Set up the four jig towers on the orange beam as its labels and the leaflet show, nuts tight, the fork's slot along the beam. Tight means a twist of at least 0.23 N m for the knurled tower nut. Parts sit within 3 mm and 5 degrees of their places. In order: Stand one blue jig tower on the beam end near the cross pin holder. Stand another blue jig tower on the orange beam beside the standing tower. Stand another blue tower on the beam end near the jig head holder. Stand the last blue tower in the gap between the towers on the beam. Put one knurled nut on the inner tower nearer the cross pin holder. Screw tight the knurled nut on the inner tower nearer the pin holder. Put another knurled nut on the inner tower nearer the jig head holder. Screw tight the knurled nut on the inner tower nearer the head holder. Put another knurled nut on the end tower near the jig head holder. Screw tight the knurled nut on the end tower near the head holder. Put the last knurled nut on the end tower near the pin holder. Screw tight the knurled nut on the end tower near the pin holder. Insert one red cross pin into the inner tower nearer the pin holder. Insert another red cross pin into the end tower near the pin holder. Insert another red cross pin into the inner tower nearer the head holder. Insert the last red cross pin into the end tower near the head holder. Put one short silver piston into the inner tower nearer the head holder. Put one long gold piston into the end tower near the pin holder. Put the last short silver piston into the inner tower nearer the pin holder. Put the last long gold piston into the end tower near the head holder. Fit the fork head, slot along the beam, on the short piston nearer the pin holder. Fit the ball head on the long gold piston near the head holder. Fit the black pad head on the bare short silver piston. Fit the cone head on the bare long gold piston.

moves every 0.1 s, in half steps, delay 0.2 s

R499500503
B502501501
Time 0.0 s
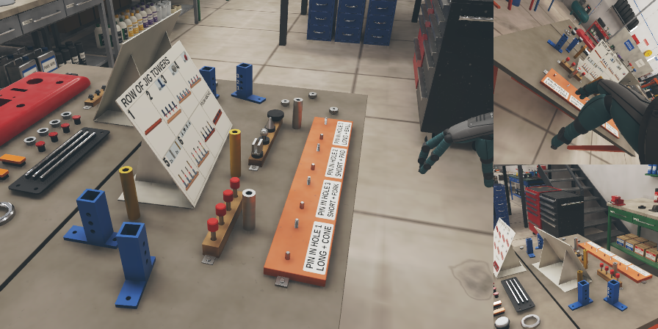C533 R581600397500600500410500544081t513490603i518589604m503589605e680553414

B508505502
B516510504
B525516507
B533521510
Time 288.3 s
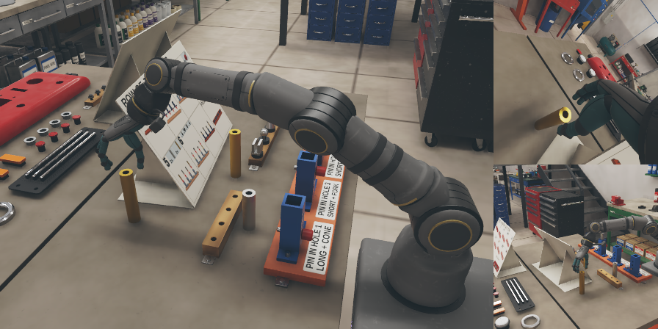C533 R432624442500600500400500502054t512506605i518573605m503572605e526580405

hold
R501518502t500503500i500494500m500494500
R501536502t500509500i500489500m500489500
R501542502t500510500i500488500m500488500e494504490
R501534502t500509500i500488500m500488500
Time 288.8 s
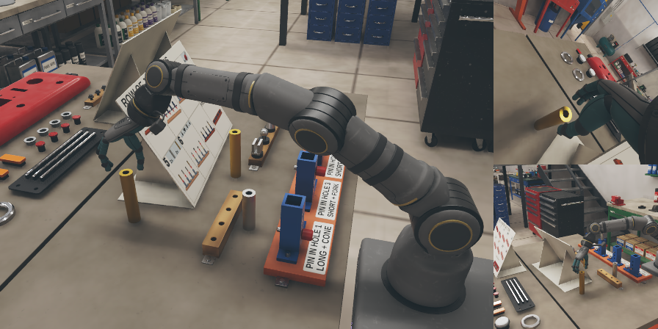C533 R432626442500600500400500502046t512509605i518568605m503567605e526580405

Rt500510500i500488500m500488500
Rt500511500i500494500m500494500
Rt500511500i500499500m500494500
Rt501508498i499494498m500498499
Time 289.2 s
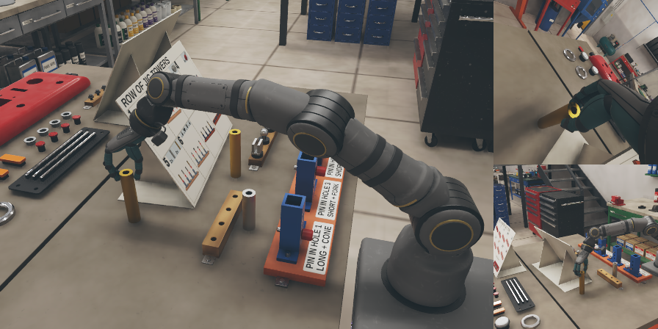C533 R432630442499600500400499502023t512519605i518556606m503554606e526581404

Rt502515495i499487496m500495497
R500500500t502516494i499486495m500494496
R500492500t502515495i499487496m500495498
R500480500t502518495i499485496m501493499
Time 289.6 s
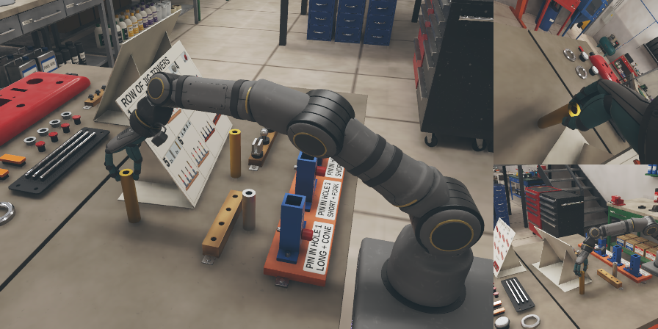C533 R432631442500600500400500502021t512521605i518555605m503553605e526581404

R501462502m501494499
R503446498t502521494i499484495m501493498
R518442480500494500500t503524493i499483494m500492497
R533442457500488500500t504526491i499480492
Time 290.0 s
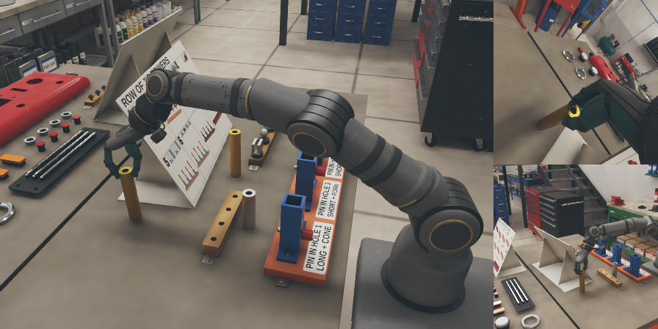C533 R432627442500600500400500502019t512521605i518555606m504550605e526580404

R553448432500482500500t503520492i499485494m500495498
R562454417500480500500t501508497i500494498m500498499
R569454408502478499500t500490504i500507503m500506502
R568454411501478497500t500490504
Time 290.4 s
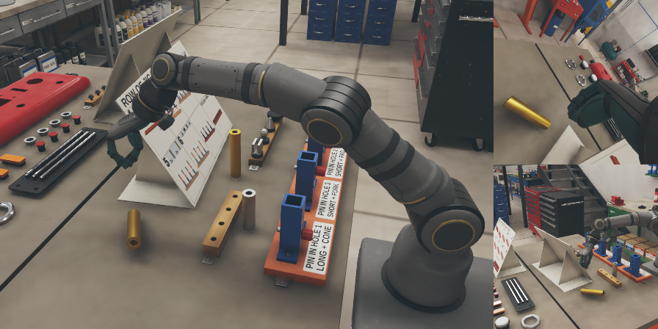C533 R439618433499600500400499494000t512538600i517544603m504544603e533571398

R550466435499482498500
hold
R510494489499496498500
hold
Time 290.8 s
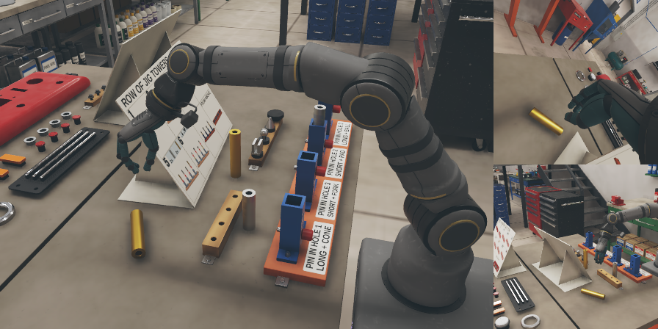C533 R448612421499600500401499484009t512528604i518550605m504550605e544562394

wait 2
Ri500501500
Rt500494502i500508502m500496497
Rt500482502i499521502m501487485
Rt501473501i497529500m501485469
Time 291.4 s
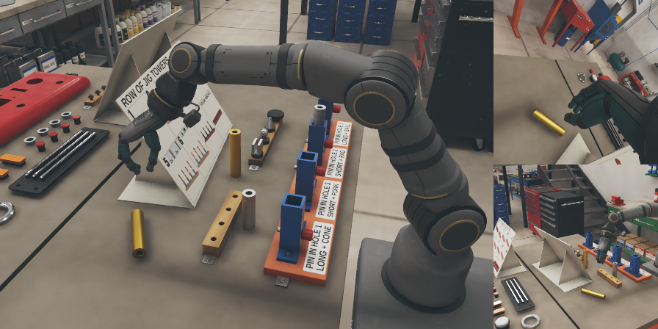C533 R448612420500600500401500483011t512528604i518551605m504550605e544562394

Rt501471498i496530497m502492466
Rt500476496i496520496m501499474
Rt500486497m500501487
Ri499503499
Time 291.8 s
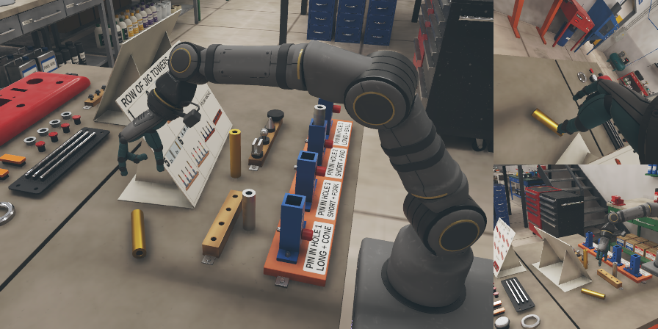C533 R448612420500600500401500483047t513500606i514583606m505536571e544562394

Rm500500498
Rt500499500
hold
R496514498t500510501i500494501
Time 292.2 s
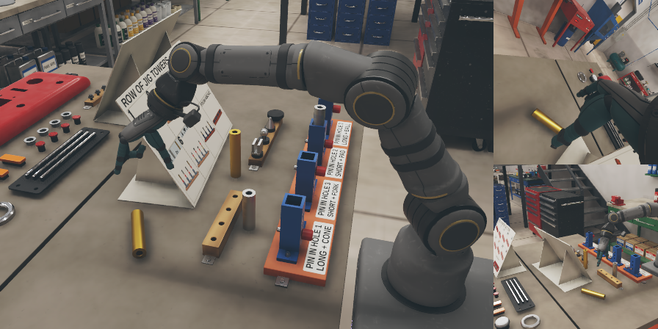C533 R448612420500600500401500483060t513490603i513588604m505536563e544562394

R490546494503498501500t500512501i500489501
R481582488505494501500t500512501i500489501
R475614485510492501500t500511500i500488500
R473628481511492503500t500512500i500487500
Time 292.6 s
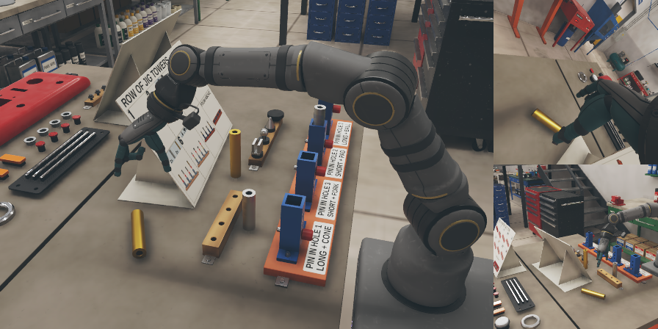C533 R447615420499600501402500483047t513499604i513580605m505537562e542563393

R473630481511492503500t500507500i500493500m500500499e460532491
R479616484508492502500t500501500i500499500m500500499e461532493
R484594489t500503500i500498500m500500501
R491566493t500507499i500491499m500500499
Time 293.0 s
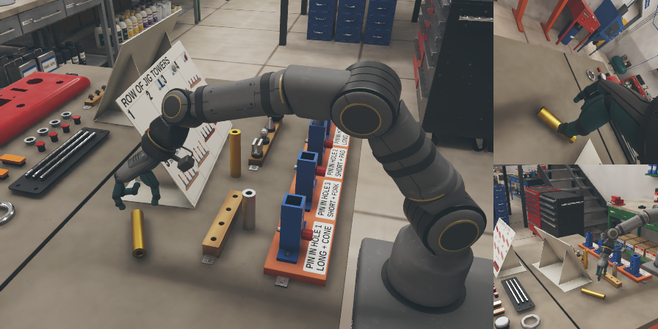C533 R443636417498600506402500478030t513510605i513568605m505537562e536568392

R496536498t499500500i500498500m500500501
R498514501501500502500t500502500i500498500
Rt500499500i500503500
Ri500501500
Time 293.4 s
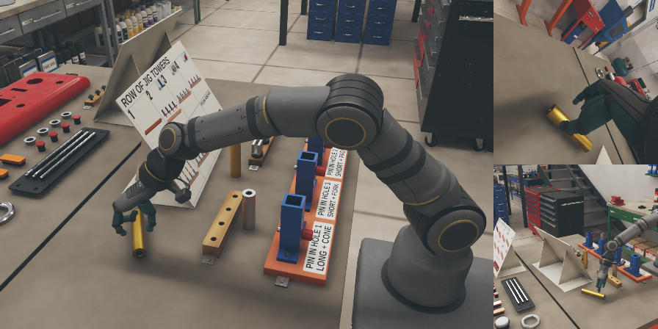C533 R441646416498600508403500476026t513512604i513564605m505536562e533570393

R501500502
hold
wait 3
R500526500
R500552500
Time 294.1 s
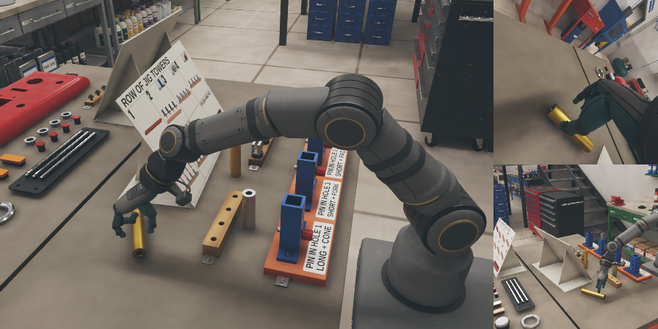C533 R441647416498600508403500476026t513512604i513566605m505536563e533570393

R500560500
R501548502
R501528502
hold
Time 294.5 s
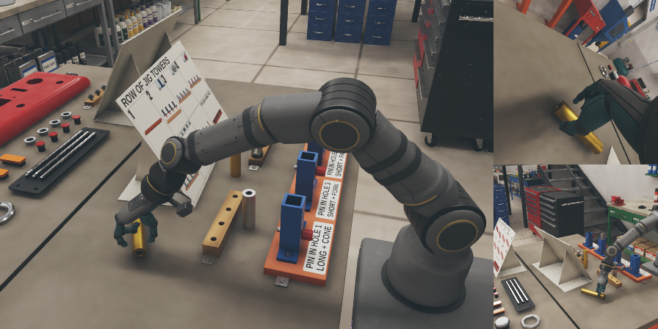C533 R441655416498600508403500476026t513512604i513566605m505537563e531573394

hold
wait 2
Rt500506500i500495500
Rt500511500i500489500
Rt500512500i500489500
